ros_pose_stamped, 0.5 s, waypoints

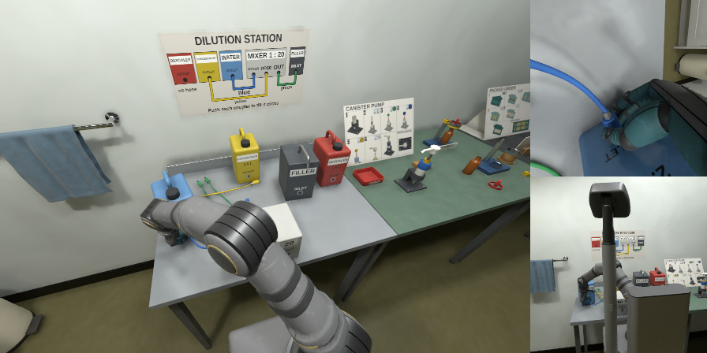R 488 277 47, 56 -50 -66, -19 70 -69, 12, tips 13 28 104, 20 51 105, 5 53 105. Base. Camera 19 136 658, 73 -21 -65, -27 -96 0
pose: {position: {x: 0.4878, y: 0.2773, z: 0.0471}, orientation: {x: -0.198, y: 0.890, z: -0.333, w: 0.243}}
gripper: {position: 0.0117}
thumb: {thumb_x: 0.0132, thumb_y: 0.0276, thumb_z: 0.1039}
index: {index_x: 0.0200, index_y: 0.0512, index_z: 0.1052}
middle: {middle_x: 0.0053, middle_y: 0.0526, middle_z: 0.1049}
base: {forward: 0.0000, left: 0.0000, turn_left: 0.000}

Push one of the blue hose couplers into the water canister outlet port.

pose: {position: {x: 0.4908, y: 0.2779, z: 0.0478}, orientation: {x: -0.218, y: 0.795, z: -0.506, w: 0.254}}
gripper: {position: 0.0002}
thumb: {thumb_x: 0.0139, thumb_y: 0.0463, thumb_z: 0.0966}
index: {index_x: 0.0186, index_y: 0.0404, index_z: 0.1015}
middle: {middle_x: 0.0047, middle_y: 0.0455, middle_z: 0.1028}
base: {forward: -0.0001, left: -0.0006, turn_left: 0.000}
